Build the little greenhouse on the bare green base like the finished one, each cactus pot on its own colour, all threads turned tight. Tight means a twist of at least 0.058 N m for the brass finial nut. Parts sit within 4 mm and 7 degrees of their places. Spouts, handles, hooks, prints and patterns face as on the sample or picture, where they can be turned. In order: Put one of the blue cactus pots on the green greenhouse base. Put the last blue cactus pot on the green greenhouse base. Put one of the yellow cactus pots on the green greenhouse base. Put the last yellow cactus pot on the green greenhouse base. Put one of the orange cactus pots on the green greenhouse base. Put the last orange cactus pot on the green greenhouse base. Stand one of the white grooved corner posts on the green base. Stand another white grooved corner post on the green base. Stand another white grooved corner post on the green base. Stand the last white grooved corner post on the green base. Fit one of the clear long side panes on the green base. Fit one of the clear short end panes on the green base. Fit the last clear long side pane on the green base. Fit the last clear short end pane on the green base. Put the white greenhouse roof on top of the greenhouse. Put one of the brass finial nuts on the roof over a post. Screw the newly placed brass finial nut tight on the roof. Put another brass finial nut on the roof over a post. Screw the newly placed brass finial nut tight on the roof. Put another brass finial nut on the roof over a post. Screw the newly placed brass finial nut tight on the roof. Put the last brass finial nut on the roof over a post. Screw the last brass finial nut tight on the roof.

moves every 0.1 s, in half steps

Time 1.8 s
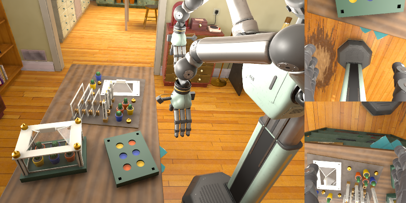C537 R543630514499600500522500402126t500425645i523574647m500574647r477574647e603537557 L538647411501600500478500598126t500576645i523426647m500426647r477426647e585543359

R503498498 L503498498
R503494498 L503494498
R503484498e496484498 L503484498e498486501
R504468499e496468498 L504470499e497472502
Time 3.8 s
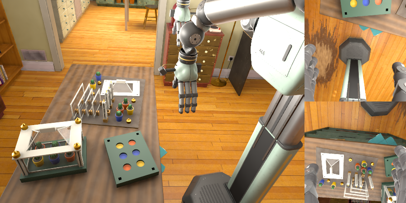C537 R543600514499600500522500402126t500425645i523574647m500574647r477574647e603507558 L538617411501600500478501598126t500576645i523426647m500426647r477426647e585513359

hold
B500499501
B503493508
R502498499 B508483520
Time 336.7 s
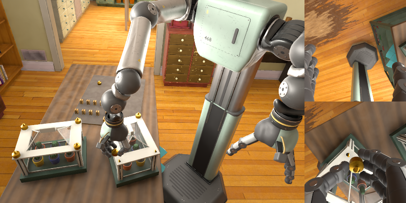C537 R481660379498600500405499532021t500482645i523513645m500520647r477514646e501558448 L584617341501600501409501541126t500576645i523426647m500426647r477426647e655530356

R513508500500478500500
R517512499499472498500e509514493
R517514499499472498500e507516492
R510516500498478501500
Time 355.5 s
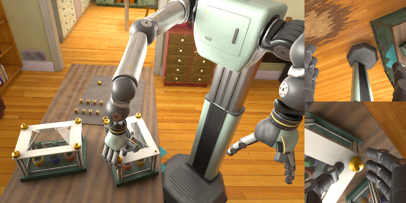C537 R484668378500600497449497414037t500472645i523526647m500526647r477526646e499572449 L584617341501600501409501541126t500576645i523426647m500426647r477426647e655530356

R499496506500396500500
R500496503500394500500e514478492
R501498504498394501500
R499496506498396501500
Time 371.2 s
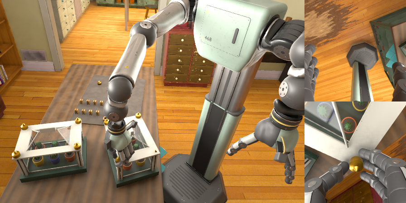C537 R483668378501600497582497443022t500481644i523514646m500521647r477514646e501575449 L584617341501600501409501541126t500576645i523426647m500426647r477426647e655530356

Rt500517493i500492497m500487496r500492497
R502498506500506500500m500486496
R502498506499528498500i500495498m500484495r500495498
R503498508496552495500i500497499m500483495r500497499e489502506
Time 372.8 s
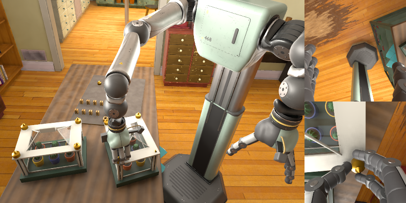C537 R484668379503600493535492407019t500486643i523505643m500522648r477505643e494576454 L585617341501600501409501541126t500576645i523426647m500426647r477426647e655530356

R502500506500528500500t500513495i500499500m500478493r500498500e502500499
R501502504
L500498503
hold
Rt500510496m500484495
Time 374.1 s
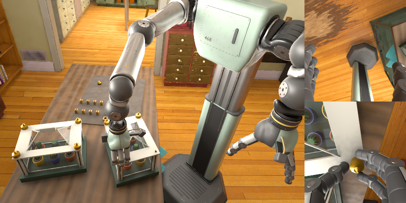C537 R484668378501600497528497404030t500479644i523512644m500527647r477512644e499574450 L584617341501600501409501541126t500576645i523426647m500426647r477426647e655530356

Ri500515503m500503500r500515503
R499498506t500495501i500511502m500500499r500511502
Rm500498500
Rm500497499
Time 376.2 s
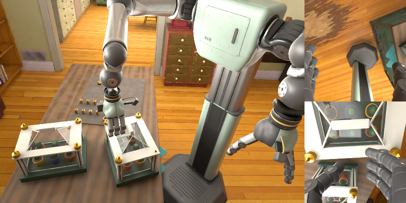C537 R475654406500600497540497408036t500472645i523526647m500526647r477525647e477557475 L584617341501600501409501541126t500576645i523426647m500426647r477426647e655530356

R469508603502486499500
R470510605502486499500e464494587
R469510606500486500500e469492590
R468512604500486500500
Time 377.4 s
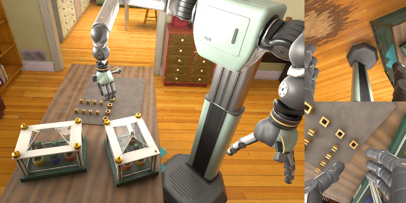C537 R454664469501600497565497424036t500472645i523526647m500526647r477525647e466559537 L584617341501600501409501541126t500576645i523426647m500426647r477426647e655530356

R469522603501486502500
R470522600501486502500
R471522602502486499500
R471522602500486500500
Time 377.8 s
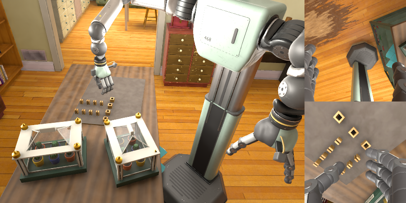C537 R446670494501600497574497433036t500472645i523526647m500526647r477525647e471563554 L584617341501600501409501541126t500576645i523426647m500426647r477426647e655530356

R469524603500488500500
R469526603501488502500e530522555 Le494496499
R470524600501486502500
R471526602501486502500
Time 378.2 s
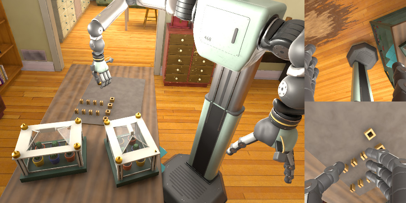C537 R439676517501600498580498440036t500472645i523526647m500526647r477525647e478567567 L584617342501600501409501541126t500576645i523426647m500426647r477426647e655530356

R470526598500486500500
R470528598500486500500
R471530596501486502500
R473532598501486502500
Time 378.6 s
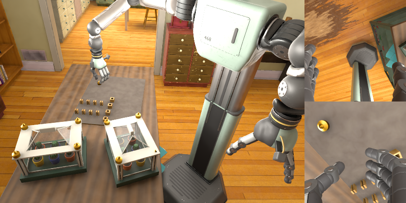C537 R432683538501600498586498449036t500472645i523526647m500526647r477525647e483569573 L584617342501600501409501541126t500576645i523426647m500426647r477426647e654530356

R473532595498486501500
R476532585498488501500
R478530573501490502500
R485530555501492502500
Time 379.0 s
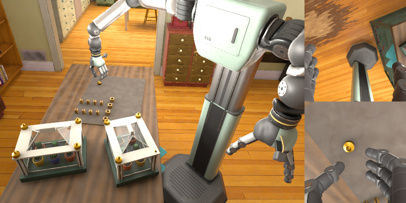C537 R427690556501600498590498457036t500472645i523526647m500526647r477525647e483571573 L584617342501600500409501541126t500576645i523426647m500426647r477426647e654530356

R490528539501494502500
R496522521501496502500
R501516507500498500500
R504508502
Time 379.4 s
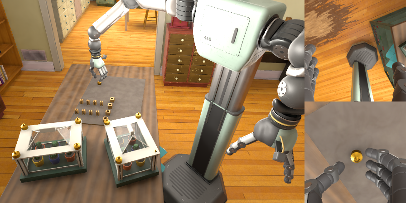C537 R425695560501600498591498459036t500472645i523526647m500526647r477525647e481573571 L584617342501600501409501541126t500576645i523426647m500426647r477426647e654530356

hold
hold
hold
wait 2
R500498497
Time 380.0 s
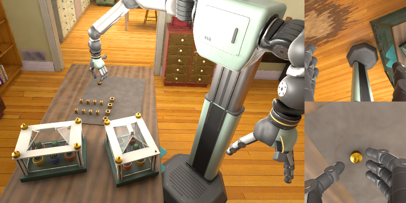C537 R425695560501600498591498459036t500472645i523526647m500526647r477525647e481573570 L584617342501600501409501541126t500576645i523426647m500426647r477426647e654530356

R501496494
R503496495
hold
hold
hold
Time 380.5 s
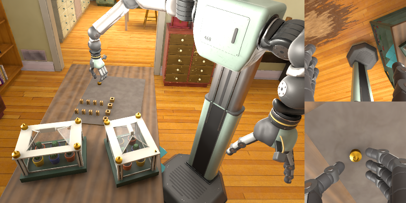C537 R425695559501600498591498459036t500472645i523526647m500526647r477525647e481573570 L584617342501600501409501541126t500576645i523426647m500426647r477426647e654530356

R504508502
R505522503
R504530502
R503532500t500502500i500498500m500498500r500498500e496524485
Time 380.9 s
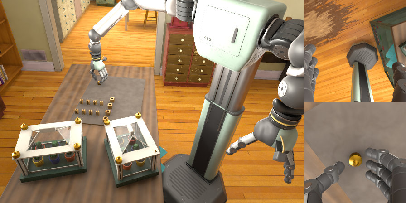C537 R426699559501600498591498459036t500472645i523526647m500526647r477525647e480574568 L584617342501600501409501541126t500576645i523426647m500426647r477426647e654530356

R502524499i500499500m500499500r500499500e499520488
R504516502501500502500t500507498i500496499m500497499r500496499
R502506499t500501500i500499500m500499500r500499500
Rt500506498i500497499m500497499r500497499
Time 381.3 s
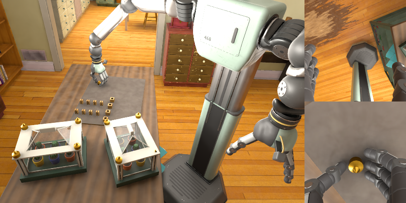C537 R426704559500600499591499459030t500476644i523523646m500524646r477523646e479577567 L584617342501600501409501541126t500576645i523426647m500426647r477426647e654530356

Rt500499500i500500501m500499500r500501500
Rt500500501i500499500r500499500
Rt500502501i500496500m500497500r500496500
Rt500503501i500495500m500496501
Rt500504500r500496500
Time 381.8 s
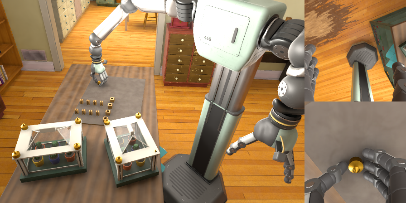C537 R426704559500600499591499459026t500478645i523520646m500521646r477520646e479577567 L584617342501600501409501541126t500576645i523426647m500426647r477426647e654530356

Rt500505500i500496500m500496500r500496500
Rt500502499i500499500m500499499r500501500
Rt500507497i500497499m500496498r500498499
Rt500512495i500495498m500493497r500496498
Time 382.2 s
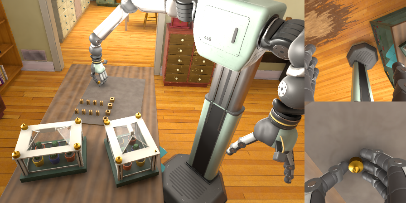C537 R426704559500600499591499459023t500481644i523517646m500521647r477518646e479577567 L584617342501600501409501541126t500576645i523426647m500426647r477426647e654530356

Rt500513495i500494498m500491497r500494498
Rm500489497
Rt500509497i500497499m500487497
Rm500486496r500498500
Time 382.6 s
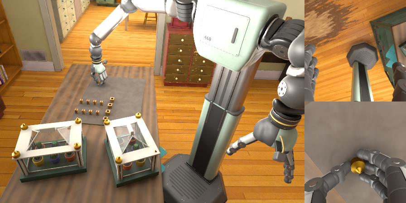C537 R426704559500600499591499459020t500485643i523512645m500522647r477513644e479577567 L584617342501600501409501541126t500576645i523426647m500426647r477426647e654530356

Rm500485496
R503494500i500499500
R503480500
R503464498500498500500
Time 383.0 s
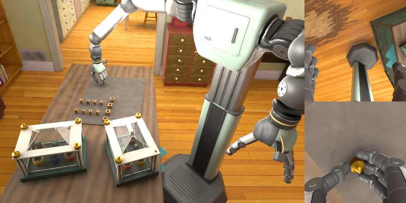C537 R426702559500600499591499459020t500485643i523510644m500522647r477511644e480577568 L584617342501600501409501541126t500576645i523426647m500426647r477426647e654530356

R510446484500488500500
R521434468500478500500
R530438448500472500500
R538448432500466500500
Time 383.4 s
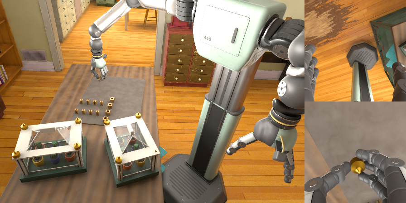C537 R429690553500600499596499473020t500485643i523510644m500522647r477511644e484571575 L584617342501600500409501541126t500576645i523426647m500426647r477426647e654530356

R543456423500464500500
R544462420500464500500i500499500m500484495r500499500
R544466417500462500500
R545468419500462500500
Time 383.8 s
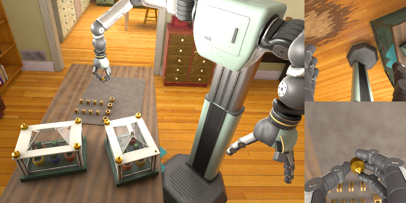C537 R438682535500600499600500500020t500485643i523510644m500522647r477510644e486569577 L584617342501600501409501541126t500576645i523426647m500426647r477426647e654530356

R547470420499464498500
R547470417499464498500
R546472416500464500500
R544474417500464500500
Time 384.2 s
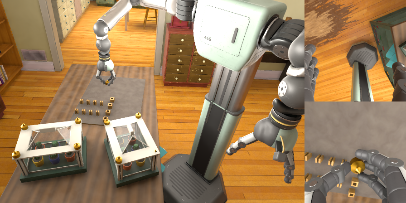C537 R448676517500600499596500527020t500485643i523509644m500522647r477510644e483569573 L584617342501600501409501541126t500576645i523426647m500426647r477426647e654530356

R547476417500464500500e465494456
R547476417500464500500
R546474416500462500500
R548478419502464499500
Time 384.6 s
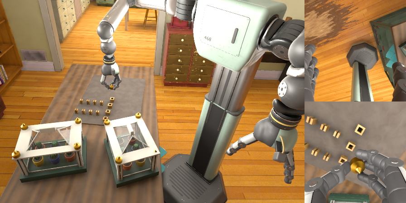C537 R458671499500600500585500553020t500485643i523509644m500522647r477510644e476568563 L584617341501600501409501541126t500576645i523426647m500426647r477426647e654530356

R547478417500464500500
R545478419499464498500t500508498
R547480417499464498500
R547480417500464500500
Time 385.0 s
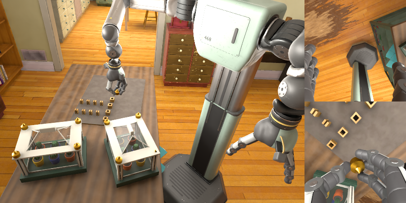C537 R468666481500600500567500574020t500484644i523509644m500522647r477510644e469568548 L584617341501600501409501541126t500576645i523426647m500426647r477426647e654530356

R546480416500464500500t500508498e473486407
R546480416500464500500t500507498i500501501m500487496e479472402
R547482417500462500500t500506499r500501501e483472401
R547482417500464500500t500504499i500502501m500489497r500502501e492484399
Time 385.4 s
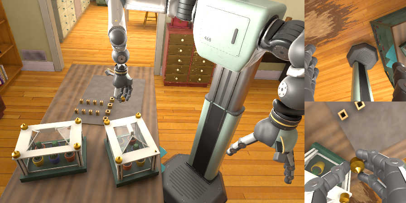C537 R478663462500600500544500590020t500484645i523510645m500521647r477510644e464563528 L584617341501600501409501541126t500576645i523426647m500426647r477426647e655530356

R547482417500464500500t500503499r500502501e498478397
R545484419499464498500t500503499i500503501m500491498r500503501e505466399
R545484419499464498500t500502499m500492498
R545484419500464500500t500502499i500503501m500494498r500503501
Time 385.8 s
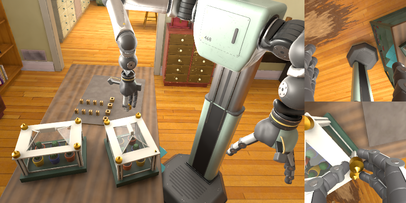C537 R486660446500600500521500598021t500482645i523512646m500521647r477513645e465558506 L584617341501600501409501541126t500576645i523426647m500426647r477426647e655530356

R547484417498462501500
R547486417498464501500m500493498r500501500
R545486419500464500500t500506498i500499500m500492498r500499500
R545488419500464500500t500507497i500498499r500498499e539488411
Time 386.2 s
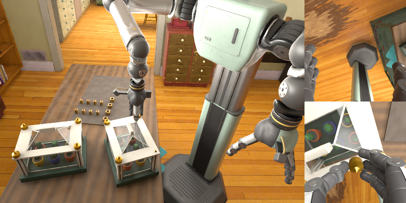C537 R497657427499600501494499600021t500481645i523514646m500520647r477515646e471556486 L584617341501600501409501541126t500576645i523426647m500426647r477426647e655530356

R544488417497464500500t500508497m500491497e546486413
R544490417497464500500e548492419
R544492420500464500500t500508498m500490497r500499500
R545496421500464500500i500498500m500489497r500498500
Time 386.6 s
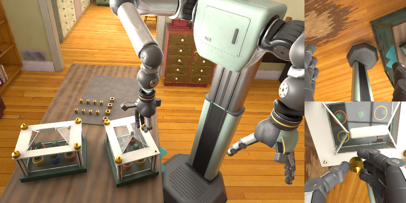C537 R506655408499600500466500594020t500482645i523512645m500520647r477513645e482554468 L585617341501600501409501541126t500576645i523426647m500426647r477426647e655530356

R540500431498468501500t500509497
R534504440498474501500t500508497i500499500m500490497r500499500
R525510457499478498500t500505498i500501500m500491497r500501500
R516518472499484498500t500503499i500502500m500492497r500502500
